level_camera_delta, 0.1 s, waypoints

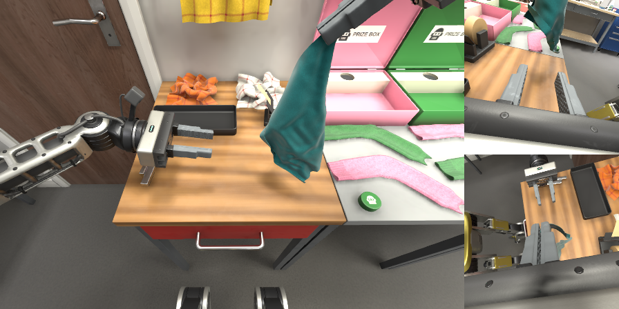R 118 101 270, -70 71 0, 0 0 100, 2. L -52 320 279, 98 17 0, 0 -1 -100, 40. Base. Head 0 52. Camera 1247, 0 79 62, 100 0 0

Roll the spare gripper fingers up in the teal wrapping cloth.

R500500500500500500498 B500500500 E500502
